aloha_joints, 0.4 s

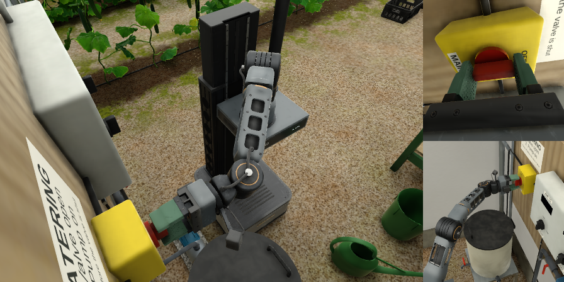R joints 45 37 65 -102 46 16, 450 -583 1252, 0 -100 0, 1 0 100, 56. Torso joints 495. Camera 679 -602 1742, -55 33 -77, 54 84 -3
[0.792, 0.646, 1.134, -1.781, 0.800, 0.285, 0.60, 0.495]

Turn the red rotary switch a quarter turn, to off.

[0.749, 0.556, 1.280, -1.811, 0.853, 0.336, 1.00, 0.494]
